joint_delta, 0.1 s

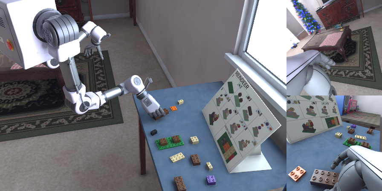R joints -1 -5 82 -48 -73 130, 442 -358 764, 47 -10 -88, -32 -95 -6, 32, tips 16 12 125, 23 75 126, 5 44 74, -11 40 66, -27 37 59. L joints 18 -1 96 140 104 -98, 520 273 865, 12 1 -99, 4 -100 0, 96, tips 15 12 123, 26 -105 124, 5 -106 125, -16 -106 122, -40 -102 103. Torso joints 493. Base. Camera -391 -1037 1664, 58 56 -59, 68 -73 -2

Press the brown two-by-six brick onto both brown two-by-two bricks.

R500500493499504504495t499504500i499495500m500500500r500500499l500501500 B500500500
